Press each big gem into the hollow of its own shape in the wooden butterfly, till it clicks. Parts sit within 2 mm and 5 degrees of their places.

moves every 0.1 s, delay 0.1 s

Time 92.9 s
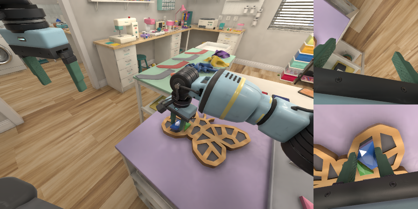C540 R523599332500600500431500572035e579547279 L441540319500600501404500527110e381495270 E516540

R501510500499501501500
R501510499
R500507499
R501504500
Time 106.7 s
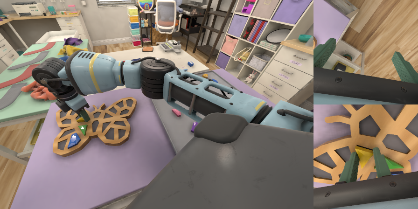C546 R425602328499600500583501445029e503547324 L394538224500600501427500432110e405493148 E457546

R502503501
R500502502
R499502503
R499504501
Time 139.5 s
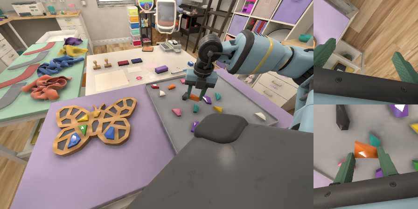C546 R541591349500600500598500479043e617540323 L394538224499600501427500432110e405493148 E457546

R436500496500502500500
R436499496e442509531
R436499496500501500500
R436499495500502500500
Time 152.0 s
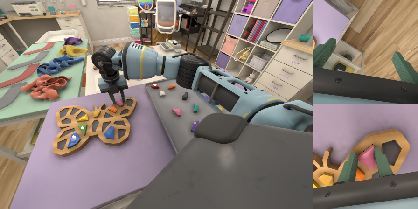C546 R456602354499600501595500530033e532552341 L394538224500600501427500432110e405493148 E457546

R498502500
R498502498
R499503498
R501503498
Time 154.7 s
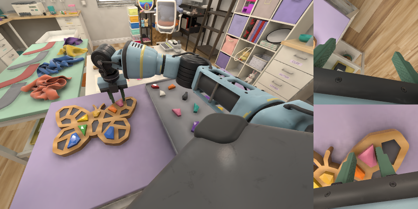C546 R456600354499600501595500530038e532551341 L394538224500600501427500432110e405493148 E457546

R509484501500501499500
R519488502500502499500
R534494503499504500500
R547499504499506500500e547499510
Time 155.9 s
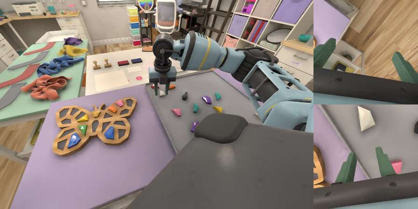C546 R511593359500600500600500509038e586547341 L394538224500600501427500432110e405493148 E457546

R563501506499507499500
R563500506499507500500
R563500506500507500500
R564500506500507500500
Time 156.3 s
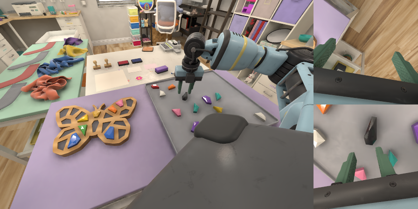C546 R539593362500600500600500498038e609543329 L394538224500600501427500432110e405493148 E457546

R563501506500507500500e535487464
R562501506499507500500e529489465
R557503506499507500500e523491469
R549505505500506499500e517493475
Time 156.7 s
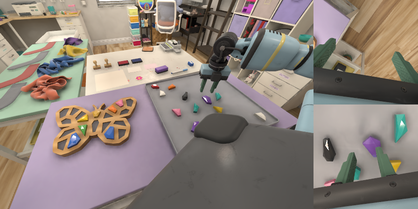C546 R567593365499600500599501488038e625536313 L394538224500600501427500432110e405493148 E457546

R535506504500504499500e511496483
R522507503500502500500
R510506501
R503504500
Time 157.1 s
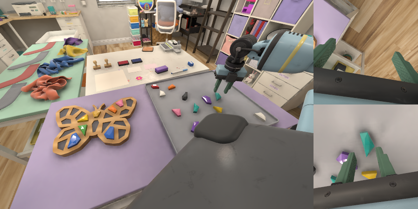C546 R583596367500600500598500481038e630535305 L394538224500600501427500432110e405493148 E457546

hold
hold
hold
R500504500
R500508500
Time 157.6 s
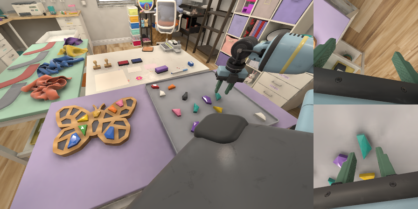C546 R584597367500600500598500481038e631534305 L394538224500600501427500432110e405493148 E457546

R500511500
R500513500
R500513500500499500500
R500510500
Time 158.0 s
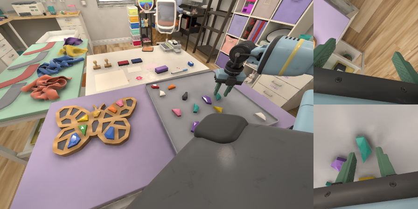C546 R584601367500600500598500481038e630534305 L394538224500600501427500432110e405493148 E457546

R500506500
R499502500500500500476
hold
R500500500
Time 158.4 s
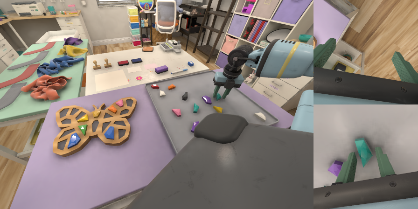C546 R584604367500600500598500482030e630535306 L394538224500600501427500432110e405493148 E457546

hold
R501499500
R500494500
R500487500
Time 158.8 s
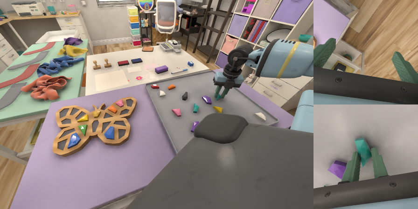C546 R584604367500600500598500482023e630534306 L394538224500600501427500432110e405493148 E457546

R497479499500499500500
R493474497500497500500
R481477493500493500500e498504504
R468484489500489500500
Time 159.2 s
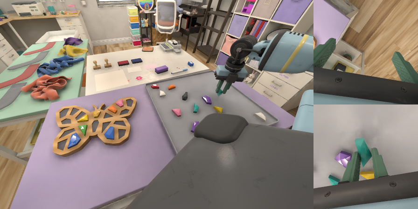C546 R582594366500600500599500485023e630534305 L394538224500600501427500432110e405493148 E457546

R455492484500483499500
R445497480500479499500
R439500479500478500500
R438501478500477500500
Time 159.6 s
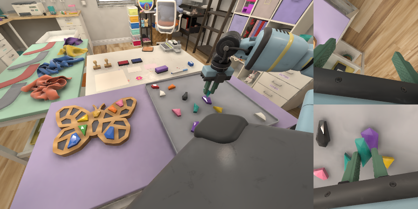C546 R561591358501600501599499512023e626536313 L394538224500600501427500432110e405493148 E457546

R438500478500477500500
R438499478500477500500
R437500478499477500500e452513537
R437500478499477500500
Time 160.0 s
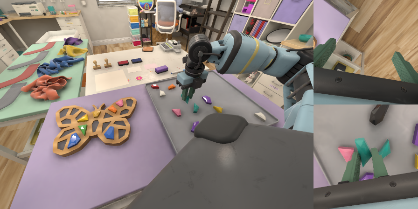C546 R533591348501600500589499546023e610542329 L394538224499600501427500432110e405493148 E457546

R437499479500477501500
R438500478500476501500
R438500478500477500500
R437500478500477500500e432506514
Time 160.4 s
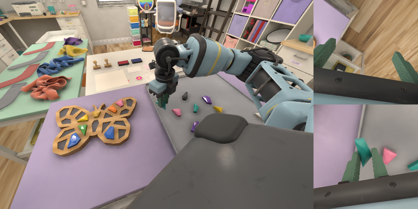C546 R505591338500600500567500574023e585547342 L394538224499600501427500432110e405493148 E457546

R437501478501477500500e432503508
R438501478501477501500e435502502
R443505480500479501500e441504497
R452508483500482501500e451503494
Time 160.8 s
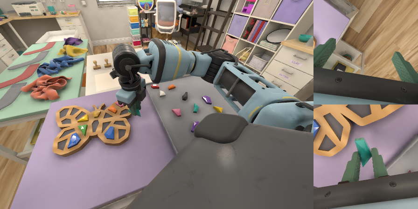C546 R478592329501600500537499593023e555550346 L394538224499600501427500432110e405493148 E457546

R466510488500487501500
R479510493500492501500
R490509497
R497506500
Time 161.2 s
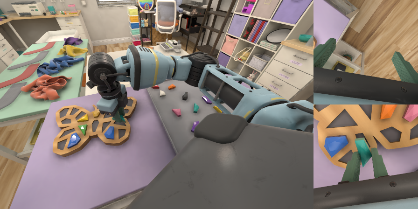C546 R465596324500600500521500598023e539551343 L394538224500600501427500432110e405493148 E457546

R500503501500500500500
hold
hold
R501505500499499500500
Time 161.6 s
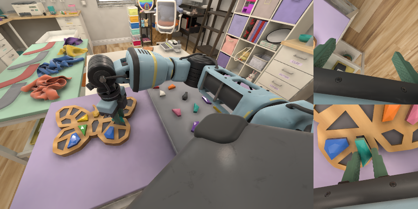C546 R464597324500600500521500598023e538552343 L394538224500600501427500432110e405493148 E457546

R501509500
R501509501
R500507501
R499505500
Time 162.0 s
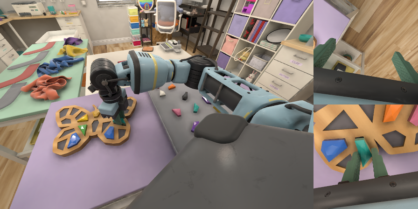C546 R465600324500600499520501598023e539553343 L394538224500600501427500432110e405493148 E457546

R498503499
R498502498
R500502498
R502502498
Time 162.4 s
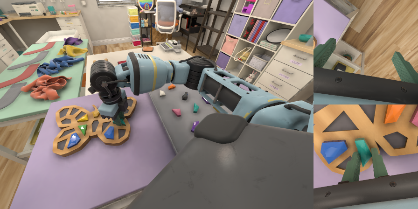C546 R464601324500600499520501598023e538554343 L394538224500600501427500432110e405493148 E457546

R503502500499499499500
R501502502
R500501503
R500503502
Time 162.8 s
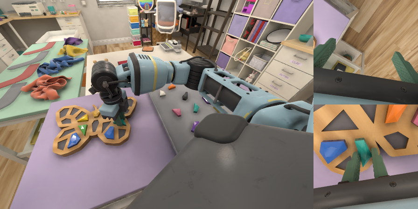C546 R465602324501600498519502598023e539554343 L394538224500600501427500432110e405493148 E457546

R499505500501500500500
R500507500
R500509500
R500511500
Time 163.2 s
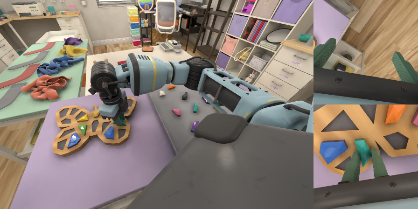C546 R464602324500600499519501598023e538555343 L394538224499600501427500432110e405493148 E457546

R500513500
hold
R500512500
R500508500
R500504500
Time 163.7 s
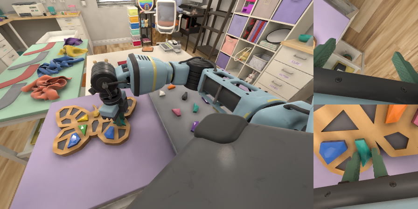C546 R464602324500600499519501598023e538555343 L394538224499600501427500432110e405493148 E457546

R500501500
R500499500
R500498500
hold
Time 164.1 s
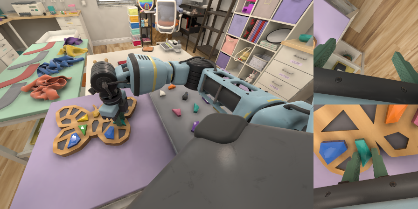C546 R465602324501600499519501598023e539554343 L394538224500600501427500432110e405493148 E457546

hold
R500500500
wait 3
R500500500500500500510
R500500500500500500505
hold
hold
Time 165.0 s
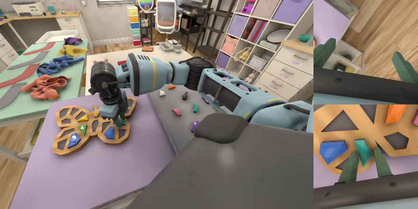C546 R464602324501600499519501598028e539555343 L394538224500600501427500432110e405493148 E457546

R500498500
R500493500
R501488500
R501484500
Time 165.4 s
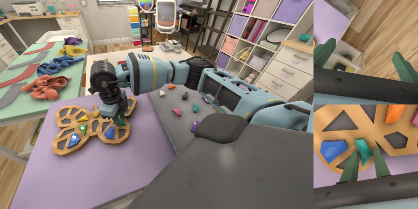C546 R464601324501600499519501598028e538554343 L394538224500600501427500432110e405493148 E457546

R504482501500501500500
R510485504500503500500
R520490508500506500522
R534496512500510500500
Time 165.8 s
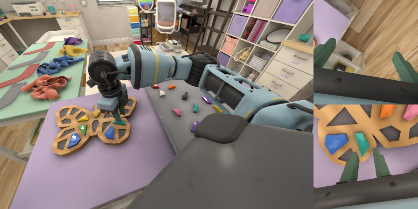C546 R467594325501600499521501598028e540551344 L394538224500600501427500432110e405493148 E457546

R545499517500514500500
R553500520500516500500
R557500521500517500500
R558500521500518500500
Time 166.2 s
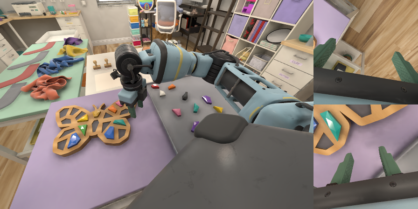C546 R485593331500600499539500592050e560551346 L394538224500600501427500432110e405493148 E457546

R557500521500518499500
R558501521500517499500
R558501521500517500500
R558500522500517500500
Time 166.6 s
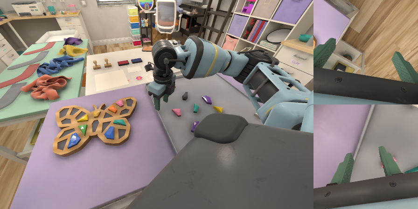C546 R510593341500600500563500578050e587548341 L394538224500600501427500432110e405493148 E457546

R557500522500517500500
R557500521500517500500
R557500521500518500500
R557500522500518500500
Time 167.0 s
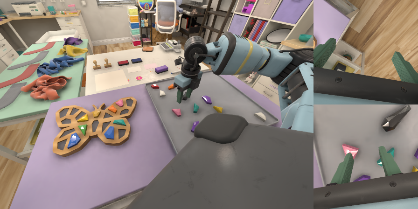C546 R536593351500600500581500559050e610543329 L394538224500600501427500432110e405493148 E457546

R555502521500517500500e529489471
R550504519500515499500
R541506515500512500500
R528507510500508500500
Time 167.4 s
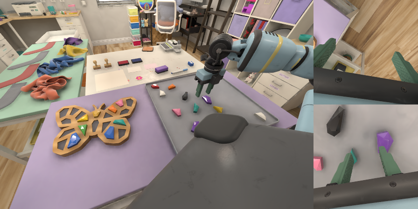C546 R560593360500600500593500536050e623537316 L394538224500600501427500432110e405493148 E457546

R515506506500505500500
R506505503
R502504501
hold
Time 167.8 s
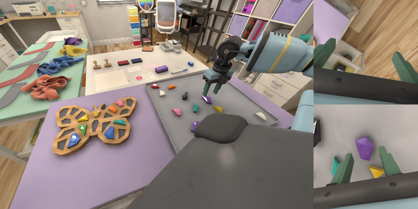C546 R568596363499600500596501528050e626536312 L394538224500600501427500432110e405493148 E457546

hold
R499503499
R498508499
R499512500500499499500
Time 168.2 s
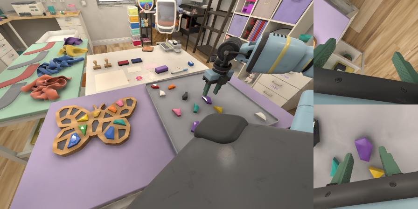C546 R568597363500600500596500528050e626536312 L394538224500600501427500432110e405493148 E457546

R499514500
R499513500
R500510500
R500506500
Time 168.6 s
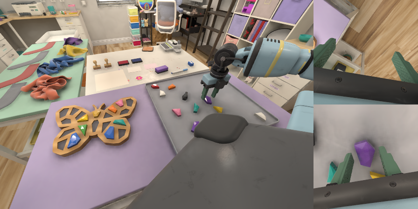C546 R568602363501600500596499529050e626536313 L394538224500600501427500432110e405493148 E457546

R500502500500500501476
hold
hold
hold
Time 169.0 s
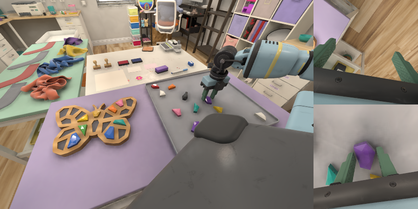C546 R568604363500600500596500529035e626536313 L394538224500600501427500432110e405493148 E457546

R500499500
R500493500
R500486500
R497479500
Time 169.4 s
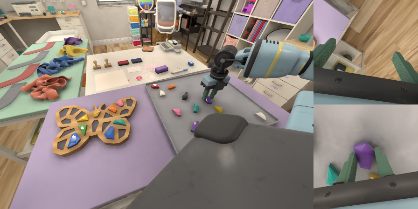C546 R568603363500600500596500529034e626536312 L394538224500600501427500432110e405493148 E457546

R493475499
R482477498500499499500
R470483498
R457491498
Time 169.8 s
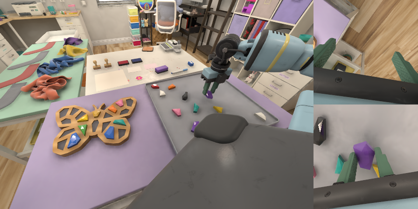C546 R564593362500600500595500530034e624536314 L394538224500600501427500432110e405493148 E457546

R448497497
R443500496
R442500496e460513533
R440499496
